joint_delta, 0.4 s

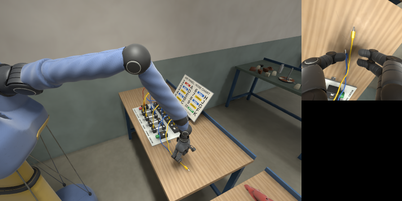R joints 35 110 -114 82 -14 24 -54, 6 -1042 931, 0 0 -100, -64 76 0, 30, tips 0 -27 159, 15 25 160, -15 25 160. Torso joints 923. Base. Camera -621 -824 1847, 82 -2 -57, -4 -100 -2

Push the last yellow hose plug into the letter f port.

R519472445459540517526501t500500500i500500500m500500500 B500500500
